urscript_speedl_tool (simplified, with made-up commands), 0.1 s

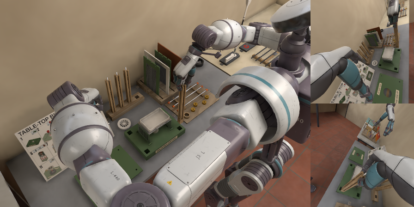R 130 905 904, 1 100 1, -83 1 -56, 6, tips 22 40 153, 23 77 155, 9 56 79. L -240 814 654, 0 100 0, -6 0 -100, 119, tips 22 14 152, 30 -130 154, 6 -130 154. Base. Camera 1241, 0 75 66, 100 0 0

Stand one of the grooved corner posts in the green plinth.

right: speedl(in_tool([0.024, 0.008, 0.039, -0.07, 0.03, -0.11]), a=5)
right: rq_move(255)
right: set_thumb([0.000, 0.000, 0.000])
right: set_index([0.000, 0.000, 0.000])
right: set_middle([0.000, 0.000, 0.000])
left: speedl(in_tool([0.000, 0.000, 0.000, 0.00, 0.00, 0.00]), a=5)
left: rq_move(0)
left: set_thumb([0.000, 0.000, 0.000])
left: set_index([0.000, 0.000, 0.000])
left: set_middle([0.000, 0.000, 0.000])
set_base([0.000, 0.000, 0.00])
